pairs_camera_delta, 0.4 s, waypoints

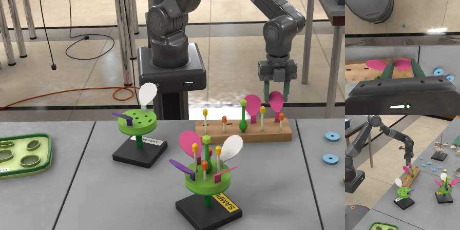R 324 -53 1636, 6 86 50, 100 -4 -3, 47. Camera 878, -6 -87 -50

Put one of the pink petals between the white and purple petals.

position x=-46 y=-75 z=-65 rotation rx=+2.0 ry=+16.1 rz=+9.1 grip=-2
